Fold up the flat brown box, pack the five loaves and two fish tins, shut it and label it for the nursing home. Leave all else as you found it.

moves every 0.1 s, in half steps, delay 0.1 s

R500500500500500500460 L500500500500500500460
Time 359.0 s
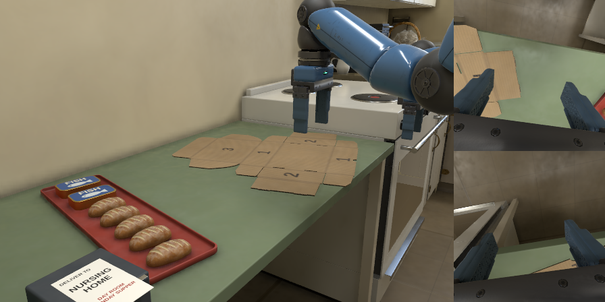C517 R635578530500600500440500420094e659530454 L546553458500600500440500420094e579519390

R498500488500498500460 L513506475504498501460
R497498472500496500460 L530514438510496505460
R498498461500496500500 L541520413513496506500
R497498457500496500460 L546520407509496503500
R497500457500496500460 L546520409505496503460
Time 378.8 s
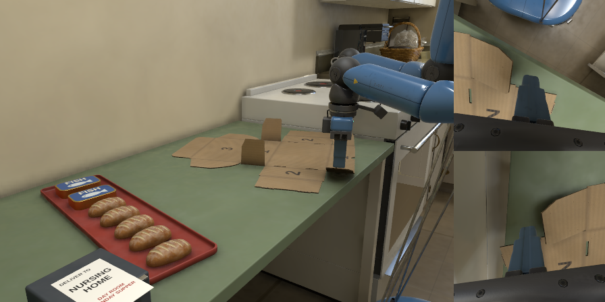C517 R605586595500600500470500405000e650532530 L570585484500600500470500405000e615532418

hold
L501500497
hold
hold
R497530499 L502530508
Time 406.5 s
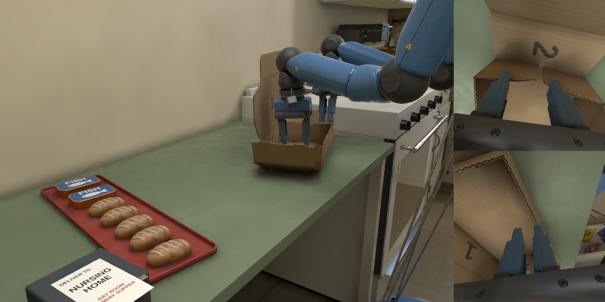C517 R578571556488596475580494440016e649532527 L548580515509600501407508535053e590527451

R502482558498536501500
R501486561498536501500
R500488563497538499500
R500490563497538497500
R500494563496536495500
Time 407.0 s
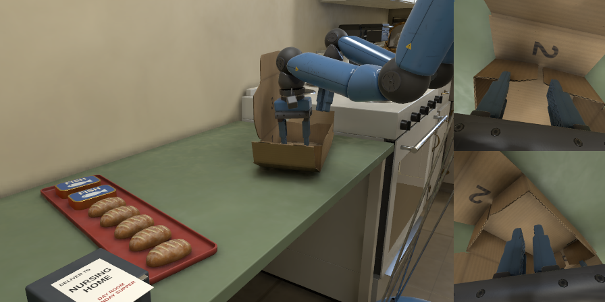C517 R578566573480595478554492416016e646532532 L548580515509600501407508535053e590527451

R500496563494536496500
R498496566494536496500
R498496566494536494500
R500498565491534492500
R500498565491534492500
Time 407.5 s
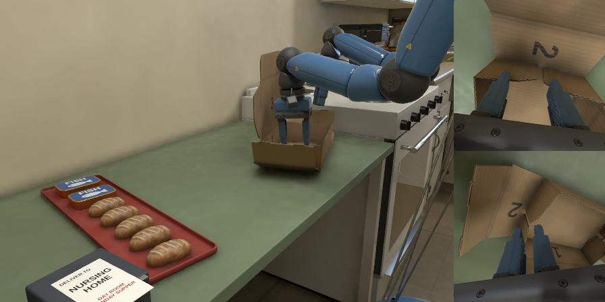C517 R579565591477595478522483404016e640529543 L548580515509600501407508535053e590527451

R500500563491534492500
R501506563488532489500
R505510561485532486500
R507514559482530485500
R508516556482526485500
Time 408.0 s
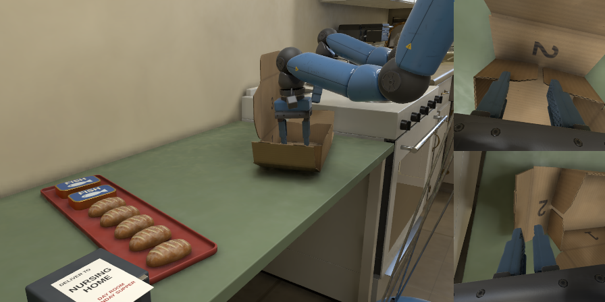C517 R580567608481594472488470405016e633524557 L548580515509600501407508535053e590527451

R508520552480522483500
R507530546480520483500
R504558532488514489500
R504580518494510494500
R502556508
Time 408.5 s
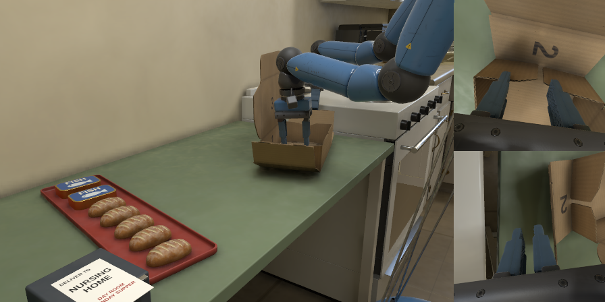C517 R582580618486591461469459414016e628514572 L548580515509600501407508535053e590527451

R501518502502502499500
hold
hold
hold
hold
R496504501
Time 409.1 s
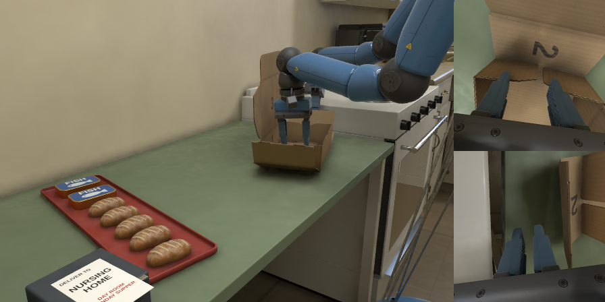C517 R582582619486591462468459414016e628514572 L548580515509600501407508535053e590527451

hold
R496502501
hold
hold
R494502489508500498540
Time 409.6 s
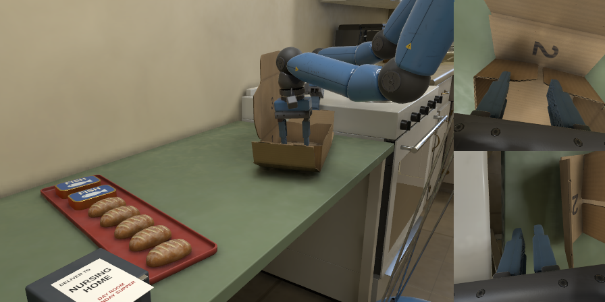C517 R582582619486591462468459414016e628514572 L548580515509600501407508535053e590527451

R488502475513500496540
R483488459498500501540
R481472454479500507540
R479478450473500509540
R478490446475500508538
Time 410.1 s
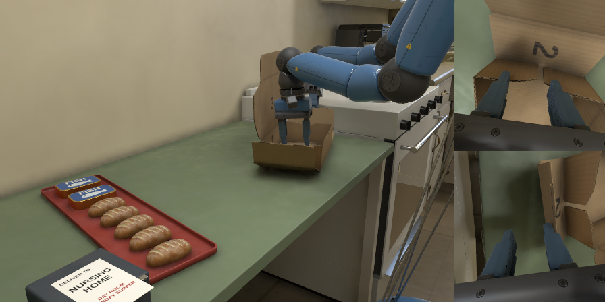C517 R578578608483588456469453417054e629518566 L548580515509600501407508535054e590527451

R476504440475500508500 L497514499498500501497
R475512435476500510514
R473516431478500509500
R473518431483500506488
R476510438496504506500
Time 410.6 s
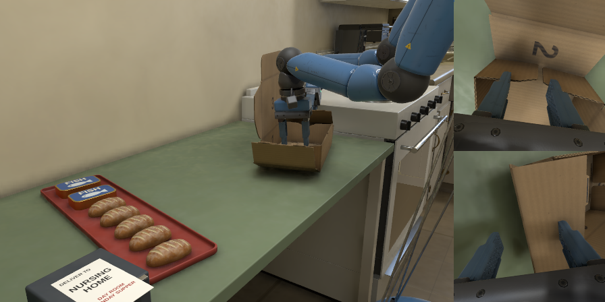C517 R572580592477576439474435428078e629520563 L548580515509600500407508535051e590527452

R478502446509508508487 L499512498500500500500
R480498452520512508500
R482496457526514510500
R488498468532514513500
R491502478533514512500
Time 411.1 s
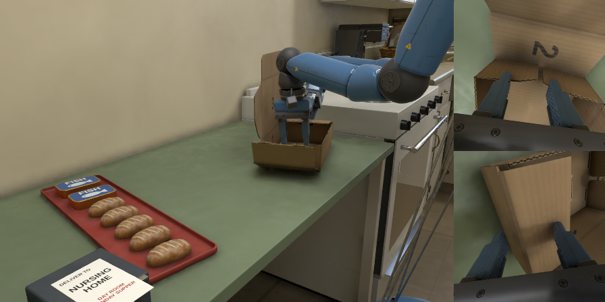C517 R567580578465581453472443423065e636528546 L548580515509600501407508535051e590527452

R494506487533514510500
R496508495533512510495
R498514501533510510500 L499514498
R499522504535508510481
R501528508536504501500
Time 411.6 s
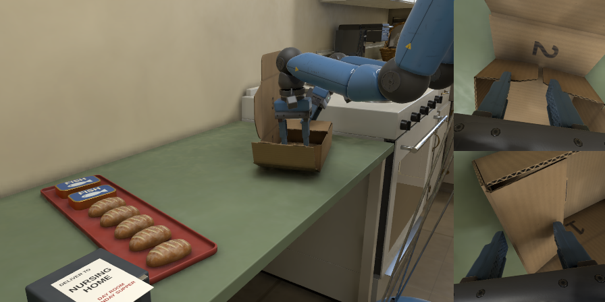C517 R566583575452587487467468411065e651532527 L548580515509600501407508535051e590527452

R502532512535500491466
R503530516530500488500
R502526512526500489490
R502522512521500493489
R504516513515500495487 L499514498
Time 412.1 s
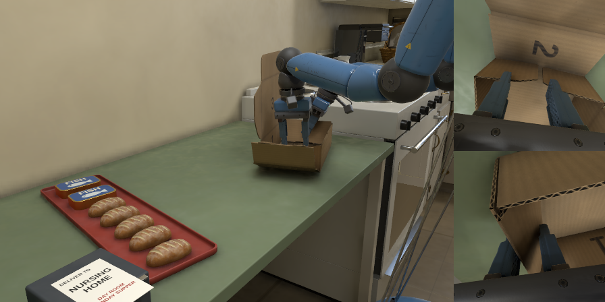C517 R567589579459590512465496406023e655532524 L547580515509600501407508535050e590527452

R504520511
R503526510
R502526508
R501520508501500497493
hold
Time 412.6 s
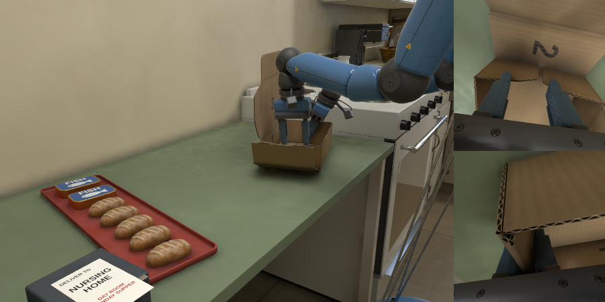C517 R568593580460590514465499406015e655532524 L547580515509600501407508535050e590527452

R500512506
R500522506
R500534506500500500496
R500542506499500498505
R501544504499500498510
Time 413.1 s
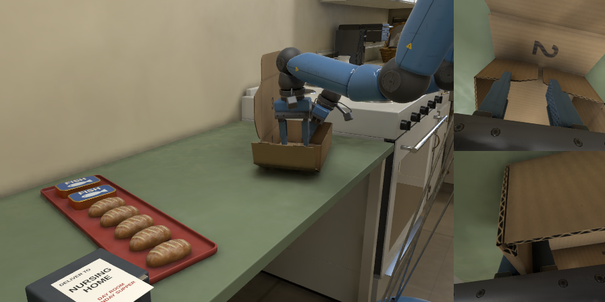C517 R568594580460590515465501406013e654532524 L547580515509600501407508535050e590526452

R499544504498500501508
hold
R499538504500500500500
hold
hold
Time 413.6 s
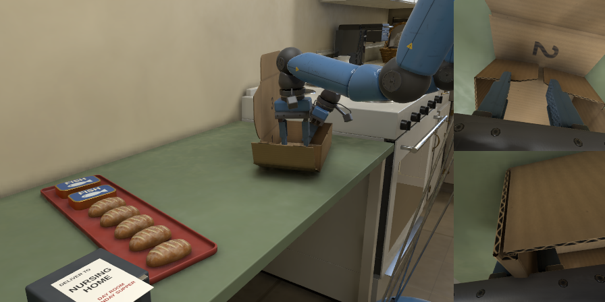C517 R568596580462591515465501406021e653532525 L547580515509600501407508535051e590526452

hold
R497534503
hold
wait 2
R495528504 L499490503
R495524504 L498466501497498499496
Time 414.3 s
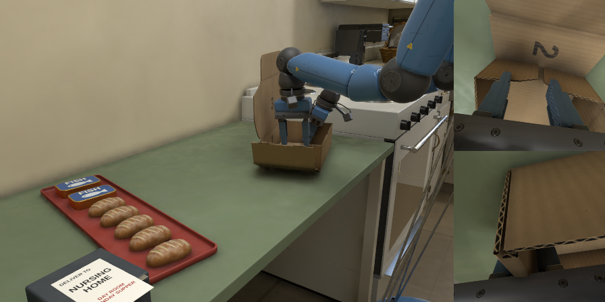C517 R568596580463592515465501406021e653532525 L548580515509600501407508535051e590527452

R495520504 L492450496499492498500
R495518504 L490454489501482496500
R497516503 L487470479503474495500
L485484473504468492500
R497518503 L484492471506464494500
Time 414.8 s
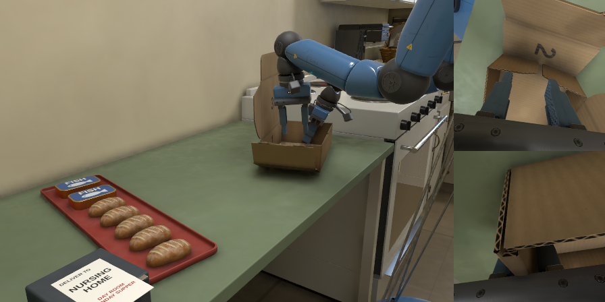C517 R568595580462591515465501406021e654532524 L546569511512599504403511519046e590527449

L485492473507464496500
L485492473506464494500
L484492471506464494500
L484494471504464492500
L483496474504464492500
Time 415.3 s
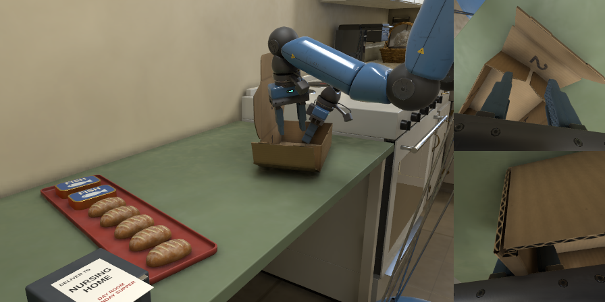C517 R568595580462591515465501406021e654532524 L542566502514598515402516485046e592529441

L483500474503466491500
L482502472501466489500
L482506472500466487500
L483510474500468487500
L481514475498468488500
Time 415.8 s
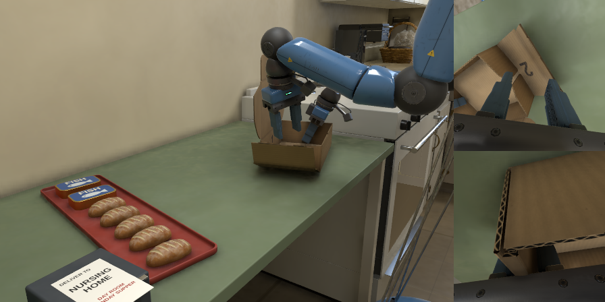C517 R568595580462591515465501406021e654532524 L538566493517596523415526455046e592530437

L481514475498466488500
L483512474501466489500
L482512472501466491500
L481512473501466491500
L481514475503466491500
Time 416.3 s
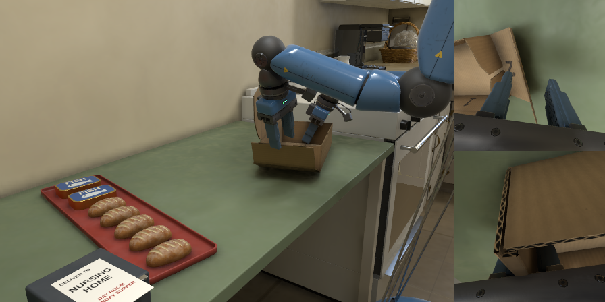C517 R568595580462591515465501406021e654532524 L533569485519594530437535430046e593531434

L484520476501464491500
L486528477502466493500
L489544485502470493500
L492556490501476496500
L496540495499486498500
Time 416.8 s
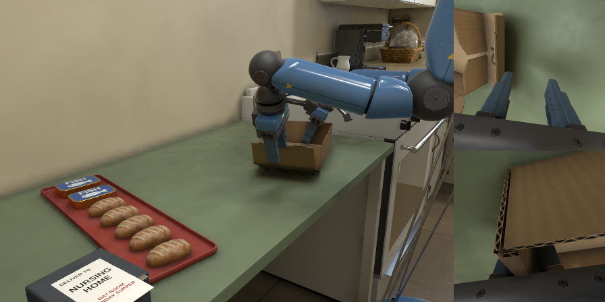C517 R568595580462591515465501406021e654532524 L530578478515591538465541416046e596531430

hold
hold
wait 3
L497500505
hold
hold
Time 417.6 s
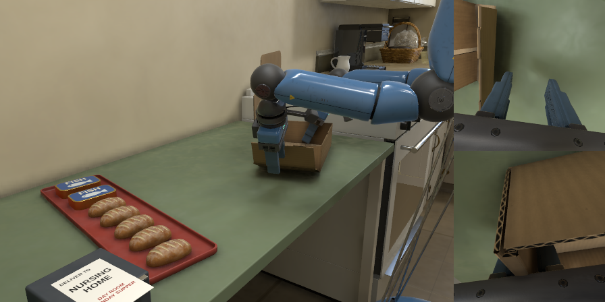C517 R568595580462591515465501406021e654532524 L530581478514591538468541414046e597531430

hold
L509504527500500500509
L517504547502500499518
L515494546505500496500
L511482541511500494525
L513484546517500494500
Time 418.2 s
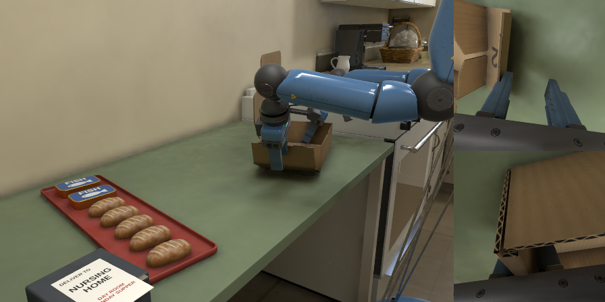C517 R568595580462591515465501406021e654532524 L533580486515590541469544416058e597531431

L517492553518498492513
L520504563522500491500
L522512568524500490496
L523516570520500491500
L524516572517500494488
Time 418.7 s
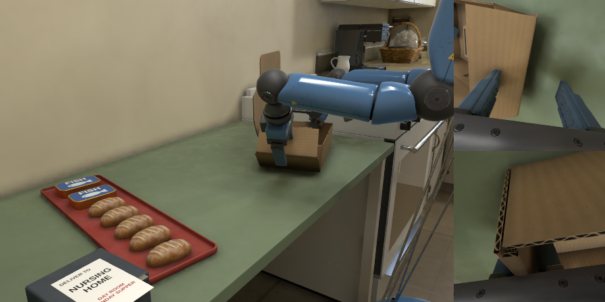C517 R568595580462591515465501406021e654532524 L539579502521578558473562426078e597531432

L521510565507496502500
L519504557497492511500
L516498549490490520500
L514496544487486525500
L511498534484484528500
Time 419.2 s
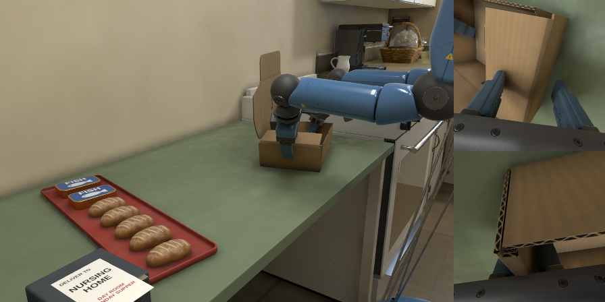C517 R568595580462591515465501406021e654532525 L545580517510579560472560425066e602532432

L506502525482486529497
L503506516482488529500
L499510511482490529494
L497516505482492529500
L496522501480492528480
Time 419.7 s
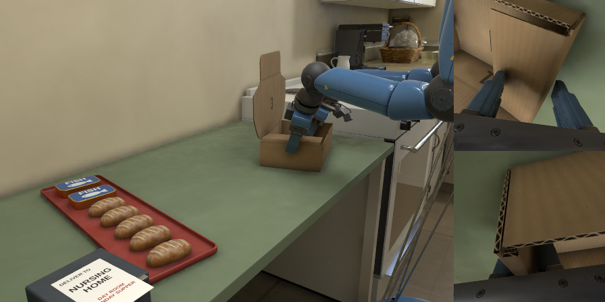C517 R568595580462591515465501406021e654532525 L546581522479586546468539414066e606532431

L497530497473496521500
L494534494469500514465
L492530488470500512500
L493526484471500509460
L492534475473500507490
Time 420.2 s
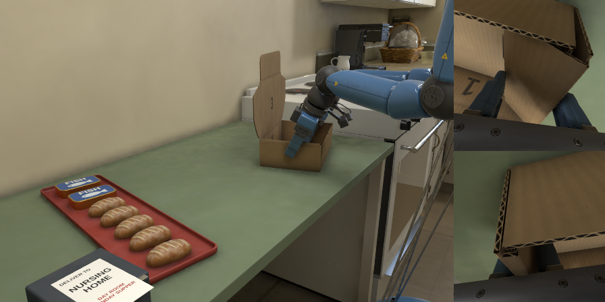C517 R568595580462591515465501406021e654532525 L546587520463590525465511407048e604532436

L490518489483500506475
R496510501 L492518490
R496504501499498504494 L493524492
R496498501 L494524494
R498494501501500504489 L496520493497500499488
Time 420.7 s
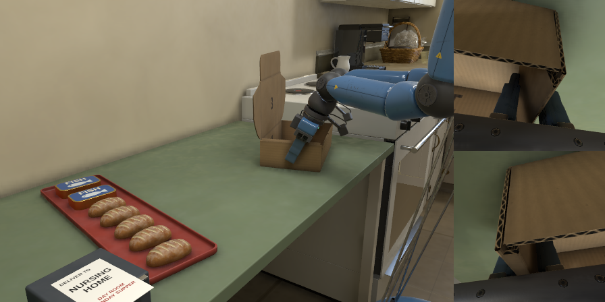C517 R568595580461591515465500406021e654532524 L544592517460590516465501406018e604532437

R498494501501500502500
hold
hold
R497502503 L499516498498500501495
R497512503500500500496 L499526498
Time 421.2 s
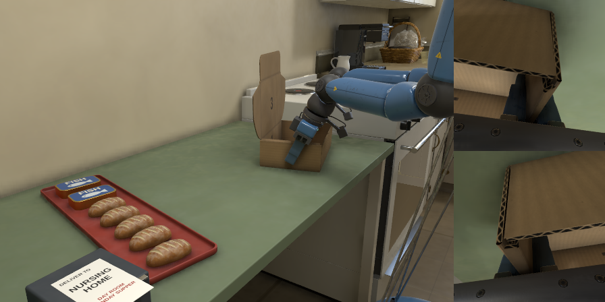C517 R568594580461591515466500406014e654532524 L544592517460590515465501406014e604531437

R498524501 L500538500
R499536503 L500546500
R499544503500500500510 L500546500499500496510
R498542501497500499507 L500546500499500498507
hold
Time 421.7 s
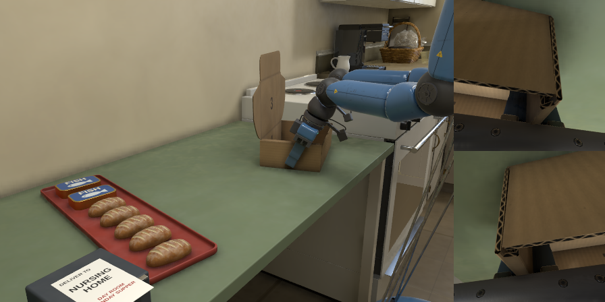C517 R568595580460590516465501406014e653532525 L544595517460590515466500406016e603531439

hold
R499538503
L494534500
hold
hold
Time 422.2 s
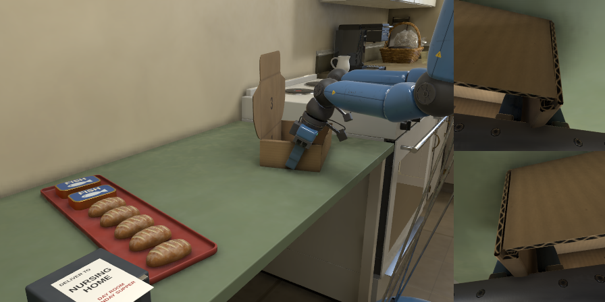C517 R568596580462592514465500406021e653532525 L545596517463592515465501406021e602531439

hold
hold
R494526502502500506495 L494528500500500506495
R494520502 L492522501
R494514502 L491514499499498509500
R494508502 L491508499
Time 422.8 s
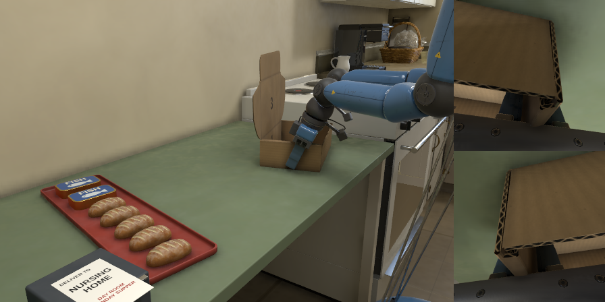C517 R568595580462591515465501406020e653533525 L545595517462591515465501406016e603532438

R494504502 L494504500501500504495
R496498501499500503495 L494498500501500504500
R496490501 L494490502
R498482501501500502496 L496482501501500504496
R502486499 L500486500
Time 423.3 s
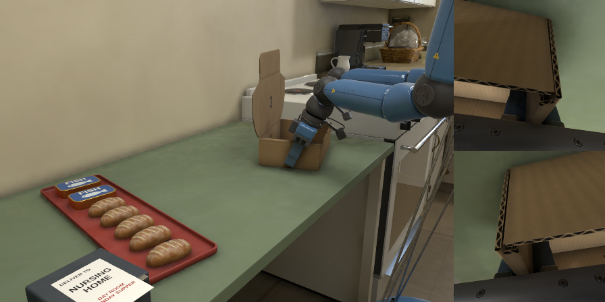C517 R567594581461591514465500406014e654533524 L544594517461591514465500406013e603532438

R502494499500500500496 L500494500501500502505
hold
R500502500500500500505
R500502500
hold
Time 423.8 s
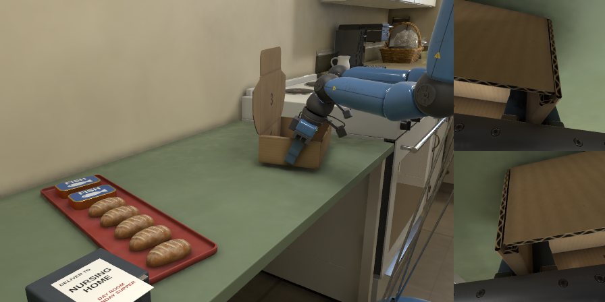C517 R567592580460591515465500406013e654532524 L544592517461591515465500406013e603531438

hold
L503500497
R504498499 L503500495
hold
hold
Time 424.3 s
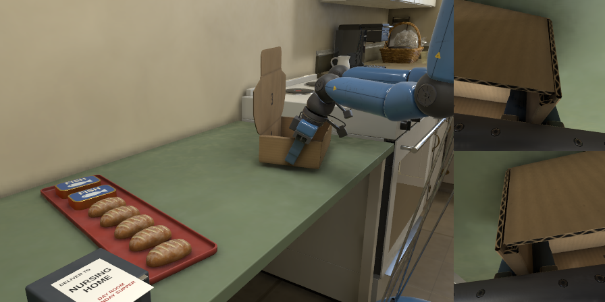C517 R568592580460591515465500406013e655532524 L544592517461591515465500406013e604532437

hold
R500500500 B501501499
B502508495
B504518488
B507529482
B509539476
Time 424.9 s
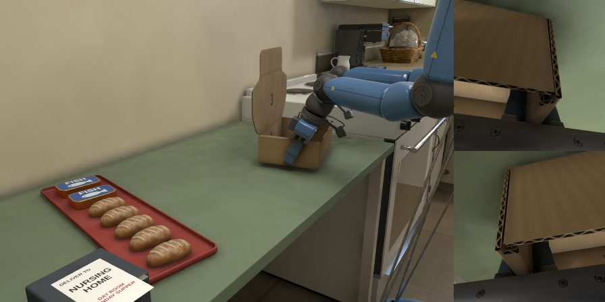C517 R567592578460590516462499408013e652532518 L542592515461591516462500408013e598532433

B511547471
B514553466
B516557463
B516560461
B516562460
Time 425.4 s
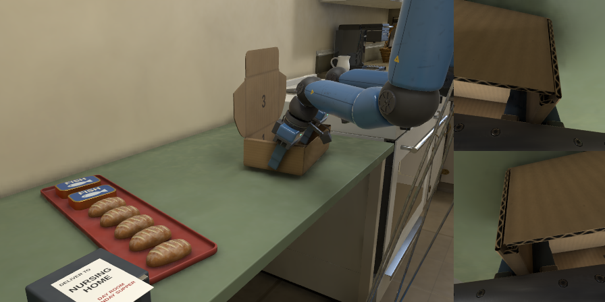C517 R562592564463590521450500413013e638532494 L528592505464591521450500414013e574532417

B516562460
B516560462
B515556464
B513550467
B510543472
